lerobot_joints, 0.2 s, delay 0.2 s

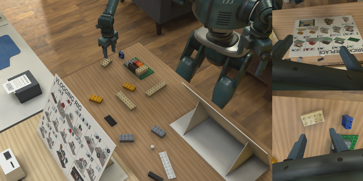R joints 58 80 -78 105 80 -73 -69, 380 -422 89, 0 0 -100, -100 -8 0, 55. L joints 125 65 -92 114 117 -111 24, 351 288 420, 0 0 -100, 50 87 0, 110. Torso joints 392. Base. Camera 1229 515 1144, -51 -45 -73, -66 75 0
{"right_j1.pos": 58.4, "right_j2.pos": 79.7, "right_j3.pos": -78.5, "right_j4.pos": 104.6, "right_j5.pos": 79.8, "right_j6.pos": -72.6, "right_j7.pos": -68.6, "right_grip.pos": 50, "left_j1.pos": 125.4, "left_j2.pos": 64.9, "left_j3.pos": -92.0, "left_j4.pos": 113.8, "left_j5.pos": 117.2, "left_j6.pos": -110.6, "left_j7.pos": 23.8, "left_grip.pos": 100, "t1.pos": 391.9, "forward.pos": 0.0, "left.pos": 0.0, "turn_left.pos": 0.0}

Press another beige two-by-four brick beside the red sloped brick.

{"right_j1.pos": 57.5, "right_j2.pos": 79.2, "right_j3.pos": -78.5, "right_j4.pos": 99.8, "right_j5.pos": 80.0, "right_j6.pos": -70.8, "right_j7.pos": -74.4, "right_grip.pos": 56, "left_j1.pos": 125.4, "left_j2.pos": 65.0, "left_j3.pos": -92.0, "left_j4.pos": 113.8, "left_j5.pos": 117.1, "left_j6.pos": -110.6, "left_j7.pos": 23.8, "left_grip.pos": 100, "t1.pos": 391.9, "forward.pos": -0.1, "left.pos": 0.0, "turn_left.pos": 0.0}
